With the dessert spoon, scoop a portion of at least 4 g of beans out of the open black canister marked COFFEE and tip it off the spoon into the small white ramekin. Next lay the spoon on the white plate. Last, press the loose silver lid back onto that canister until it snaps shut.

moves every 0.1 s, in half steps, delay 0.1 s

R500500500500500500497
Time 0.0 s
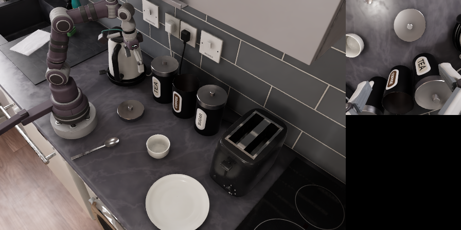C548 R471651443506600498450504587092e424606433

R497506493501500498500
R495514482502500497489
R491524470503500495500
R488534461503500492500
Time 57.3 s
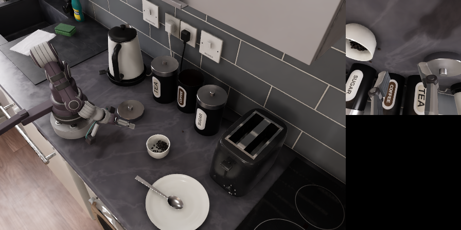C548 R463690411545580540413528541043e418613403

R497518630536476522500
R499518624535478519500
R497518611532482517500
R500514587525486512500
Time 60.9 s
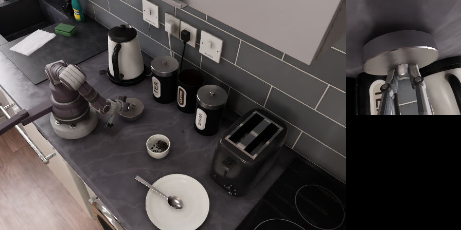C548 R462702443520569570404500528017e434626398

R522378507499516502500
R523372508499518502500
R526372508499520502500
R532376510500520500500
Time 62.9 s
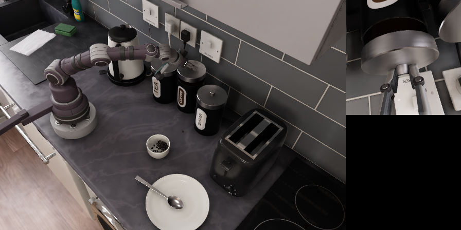C548 R520663456551569552429500570017e450627422

hold
hold
hold
R500506500
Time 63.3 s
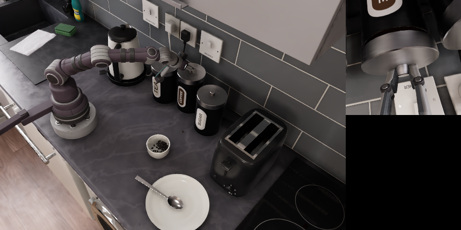C548 R521666456551569552429500570017e450628422

R501510503
R501512503
R501512503
R502512501
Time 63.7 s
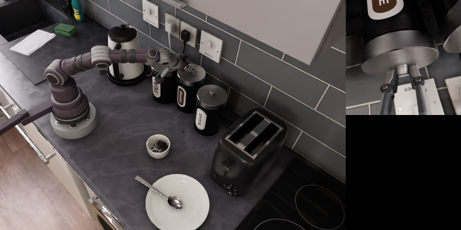C548 R521667456551569551429500570017e450628422

R500512500
R500514500
R502516501
hold
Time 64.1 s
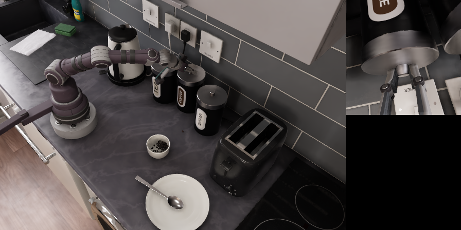C548 R521668456552568552429500570017e450628421

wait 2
R502512501
R502508501
R502504501
R502500501
R502496501
R500492500
hold
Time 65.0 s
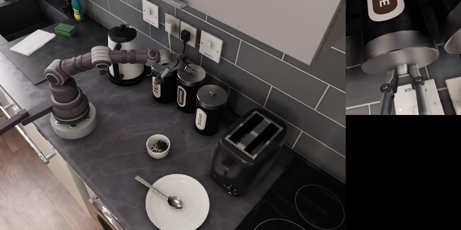C548 R521668456551569552429500570017e450628422

hold
hold
hold
R500502500
R500506500501500498517
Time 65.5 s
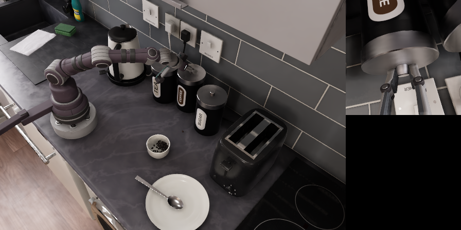C548 R521667456551569551429500570017e450628422

hold
hold
R500500500
hold
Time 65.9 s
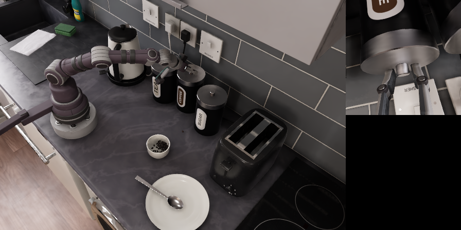C548 R521668456552568552429500570028e450628421

hold
hold
R498492499
R495480497
R489460491
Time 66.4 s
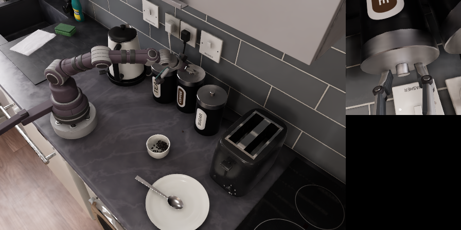C548 R521667456552568552429500570034e450628421

R483444482500500500509
R467434466
R454432454500500500514
R448438448
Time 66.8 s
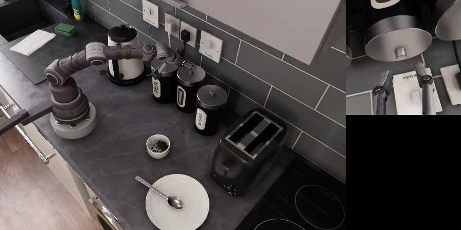C548 R518659453552568552429500570034e446623420

R452448453499500502516
R461464464
R475476476
R487488487
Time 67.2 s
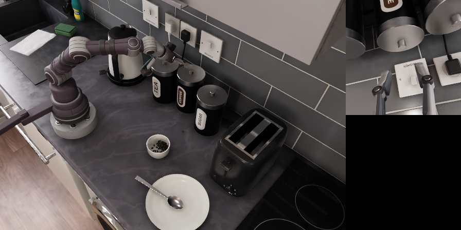C548 R509649445552568551429500571038e438616415

hold
hold
hold
hold
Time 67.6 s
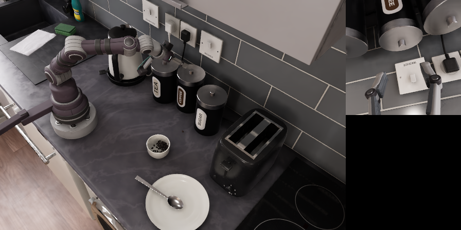C548 R508647443551569551429500571050e436615414

hold
hold
hold
hold
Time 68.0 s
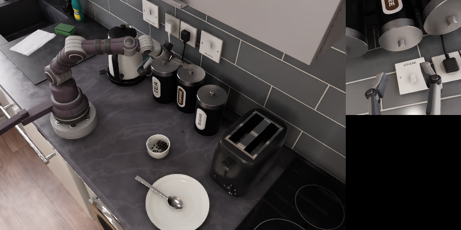C548 R508647443551569551429500571050e436615414

hold
hold
hold
hold
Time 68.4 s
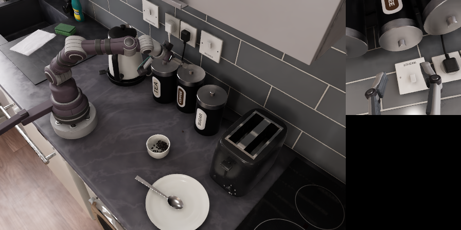C548 R508647443551569551429500571050e436615414

done
